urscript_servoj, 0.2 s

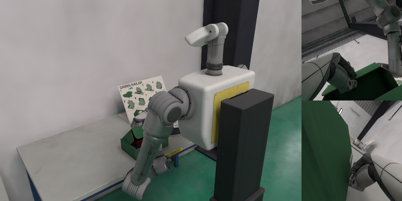R joints 57 29 -85 49 -27 45 77, 669 -15 860, 1 31 -95, 4 95 31, 3, tips 17 41 134, 25 59 135, 6 60 135, -11 61 131. L joints 10 20 -57 77 -131 -71 144, 498 1 946, 96 -26 4, 4 1 -100, 14, tips 16 -36 134, 25 -62 136, 7 -71 136, -11 -71 134. Torso joints 833. Base. Camera -603 810 1726, 74 -55 -39, -61 -80 -3
servoj([1.0033, 0.5071, -1.4839, 0.8527, -0.4778, 0.7849, 1.3466]) # right
rq_move(249) # right
set_thumb([0.017, 0.041, 0.134]) # right
set_index([0.025, 0.059, 0.135]) # right
set_middle([0.006, 0.060, 0.135]) # right
set_ring([-0.011, 0.061, 0.131]) # right
servoj([0.1734, 0.3409, -0.9960, 1.3460, -2.2868, -1.2352, 2.5104]) # left
rq_move(221) # left
set_thumb([0.016, -0.036, 0.134]) # left
set_index([0.025, -0.062, 0.136]) # left
set_middle([0.007, -0.071, 0.136]) # left
set_ring([-0.011, -0.071, 0.134]) # left
set_torso([0.833])
set_base([0.000, 0.000, 0.0000])

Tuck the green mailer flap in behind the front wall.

servoj([1.0009, 0.5106, -1.4838, 0.8679, -0.4826, 0.7842, 1.3440]) # right
rq_move(245) # right
set_index([0.027, 0.063, 0.137]) # right
set_ring([-0.011, 0.062, 0.131]) # right
servoj([0.1515, 0.3546, -0.9922, 1.4010, -2.2135, -1.1414, 2.4889]) # left
rq_move(214) # left
set_thumb([0.016, -0.036, 0.133]) # left
set_index([0.025, -0.068, 0.135]) # left
set_middle([0.006, -0.069, 0.134]) # left
set_ring([-0.011, -0.070, 0.132]) # left
set_base([0.000, 0.000, 0.0002])
